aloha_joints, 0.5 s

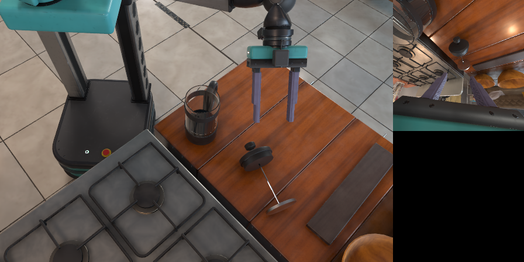R joints -67 96 216 -39 -77 -115, 514 689 185, 68 5 -73, -8 100 0, 70. Torso joints 699. Camera 973 511 849, -52 -1 -85, -4 100 2
[-1.175, 1.682, 0.216, -0.673, -1.341, -2.008, 0.55, 0.699]

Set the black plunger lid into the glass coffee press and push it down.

[-1.078, 1.700, 0.226, -0.370, -1.435, -2.271, 0.55, 0.699]
